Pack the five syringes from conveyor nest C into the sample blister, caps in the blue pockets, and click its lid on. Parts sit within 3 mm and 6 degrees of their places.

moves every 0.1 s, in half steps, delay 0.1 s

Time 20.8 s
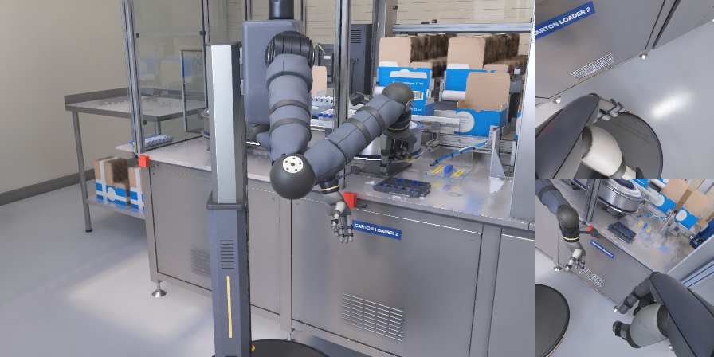C517 R575591575485599508546500589004t515533625i516560626m507544574r490540566l478539560e514578509 L556666648492572431449438441096t515512623i521394624m504394625r487393622l472396602e488594717

B523502595
B523502594
B523502594
B522502592
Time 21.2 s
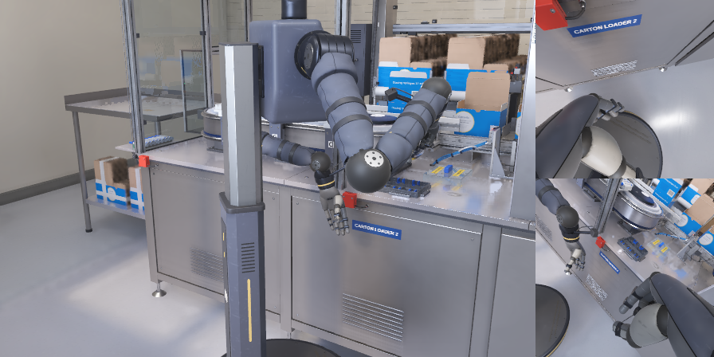C517 R595591598483598504521500598004t515533625i516560626m507544574r490540566l478539560e554578519 L558666664511572432467438429096t515512623i521394624m504394625r487393622l472396602e474594712

B522502590
B521502588
B521502586
B520502583
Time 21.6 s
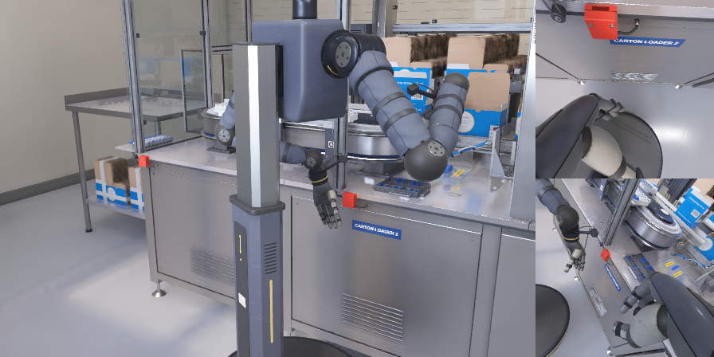C517 R609591629483598499492500600004t515533625i516560626m507544574r490540566l478539560e596578544 L556666681530572438488438422096t515512623i521394624m504394625r487393622l472396602e459594702

B520502579
B519502576
B518502572
B517502568
